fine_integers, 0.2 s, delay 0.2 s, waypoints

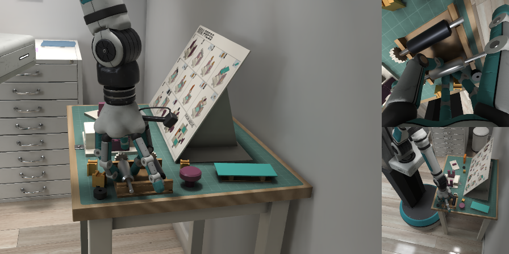R 452 -89 27, 6 2 -100, -88 -46 -7, 23, tips 0 -20 146, 106 -34 135, 11 18 146, -10 14 146, -104 -34 137. Base. Camera 584 -826 411, -1 94 -35, 100 3 7
45202,-8862,2665,-26441,15985,-666,2270,0,-1966,14612,10600,-3437,13520,1139,1770,14635,-970,1437,14609,-10435,-3411,13663,0,0,0

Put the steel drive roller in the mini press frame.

45192,-8839,3379,-26320,16152,-701,813,0,-1192,14248,9995,-3236,13974,934,1069,14333,-621,878,14311,-9790,-3195,14102,37,14,3
